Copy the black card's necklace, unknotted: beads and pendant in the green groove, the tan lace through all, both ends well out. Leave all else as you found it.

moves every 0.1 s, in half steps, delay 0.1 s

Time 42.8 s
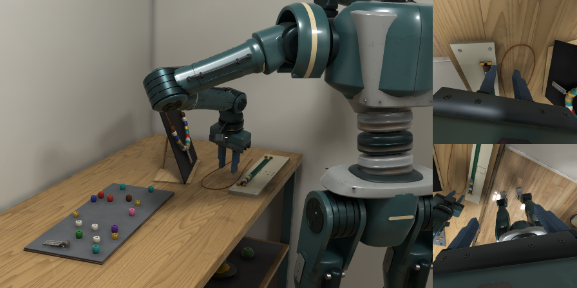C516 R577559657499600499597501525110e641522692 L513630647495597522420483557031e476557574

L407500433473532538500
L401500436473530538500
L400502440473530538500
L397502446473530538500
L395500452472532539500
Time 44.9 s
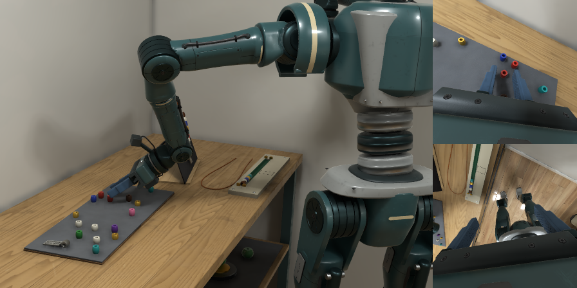C516 R577559657499600499597501525110e641522692 L437637613418558500500500600031e474544571

L499512499
hold
hold
L500500500499500499481
hold
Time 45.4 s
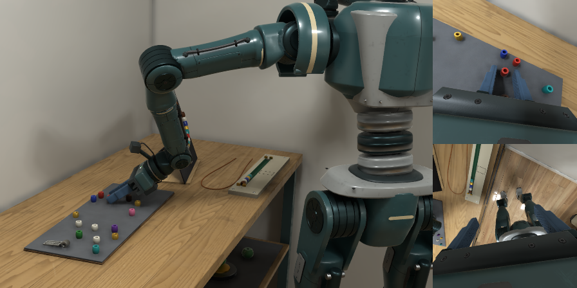C516 R577559657499600500597501525110e641522692 L437640614418557501500499600031e474548571

L499502501500500500500
hold
hold
hold
L516478504504496496500
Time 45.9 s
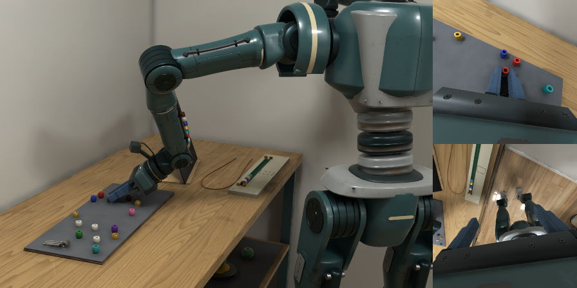C516 R577559657499600500597501525110e641522692 L437640614418557500500500600014e474548571

L537458510508490488500
L566450520515482478500
L594458527520474469500
L609474532524470465500
L616492536527468462500
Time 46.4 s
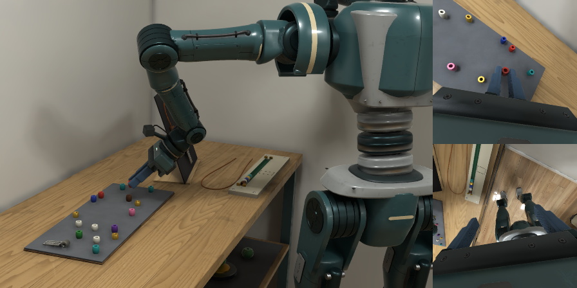C516 R577559657499600499597501525110e641522692 L453631618430571497484489598014e472537573

L616500542528468461500
L615500546528468461500
L612500549525470461500
L608500554525470461500
L606500559528468461500
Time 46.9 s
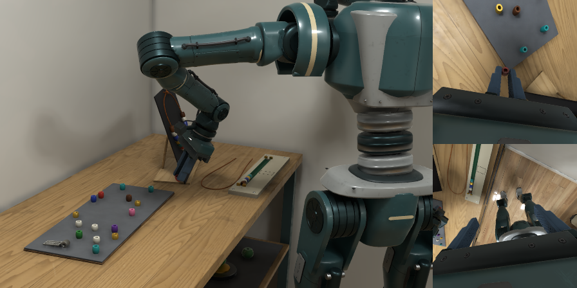C516 R577559657499600500597501525110e641522692 L484630630460592502452477584014e473540574

L603500565528468461500
L600500571527470462500
L598500574527470462500
L594500578527468462500
L591502581527468459500
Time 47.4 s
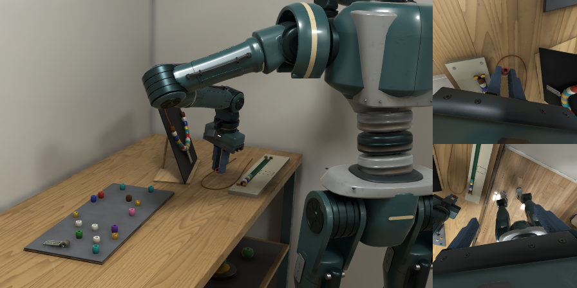C516 R577559657499600500597501525110e641522692 L511630648491598519422481560014e476558575

L590506583527470462500e544592514
L584508583525472464500
L565514565520478472500
L544518544515484481500
L524514522
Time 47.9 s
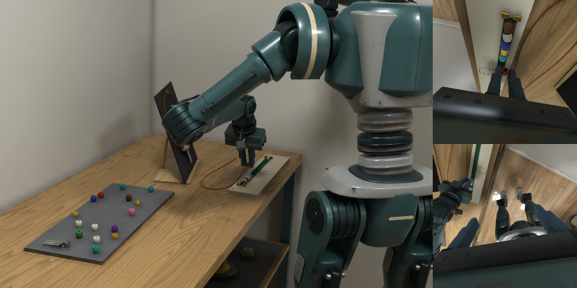C516 R577559657499600500597501525110e641522692 L532633668514590540407498536014e488581579

L506506505503498497500
hold
L499500499
L500502500
L500516500
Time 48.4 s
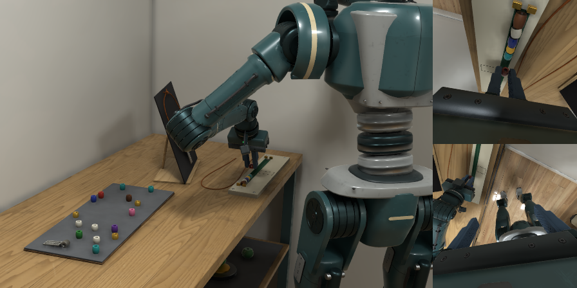C516 R577559657499600500597501525110e641522692 L533634670515589543406500534014e490584579

L500528500
L500530500
L501524501500500500510
L500514500
hold
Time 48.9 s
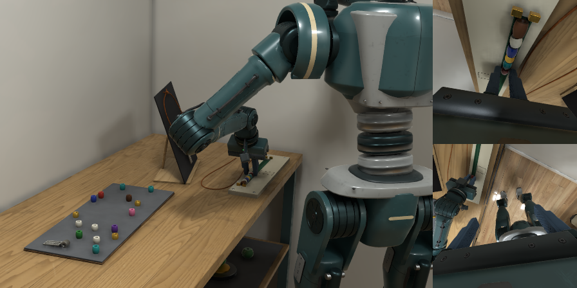C516 R577559657499600499597501525110e641522692 L533640670515589543406500534022e492586579

hold
L500500500
hold
hold
L488476483496500502500
L473452464489500503500
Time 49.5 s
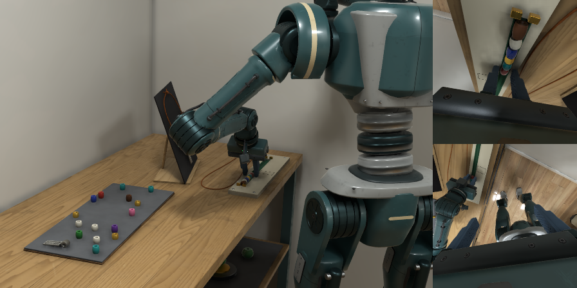C516 R577559657499600499597501525110e641522692 L533641670515589543406500534024e492586579

L449450434478500507500
L431462406468500511506
L419480393464500513500
L413494387462500514500
L408500388462500514500
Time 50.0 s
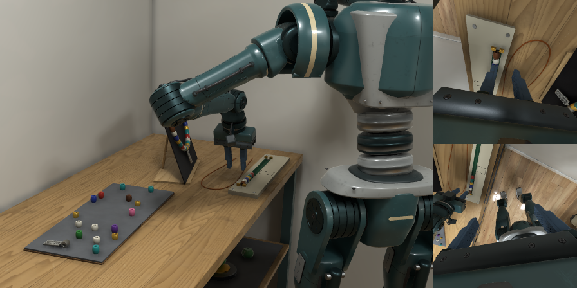C516 R577559657499600499597501525110e641522692 L519630651508597523406500534030e479565573

L406500389461500513500
L402500393461500513500
L400500396461500513500
L398500401462500514500
L394500402461500516500
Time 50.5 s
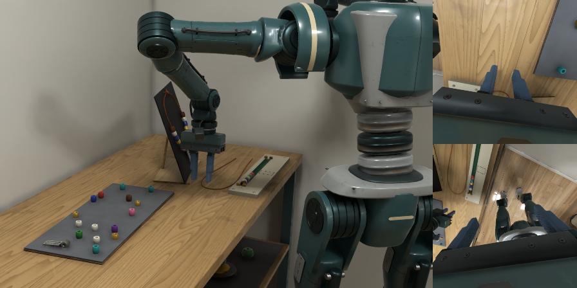C516 R577559657499600499597501525110e641522692 L494630622496599488406500534030e472527577

L393500407461500516500
L389500411461502513500
L386498417462502514500
L388500418462500514500
L387500422462500514500
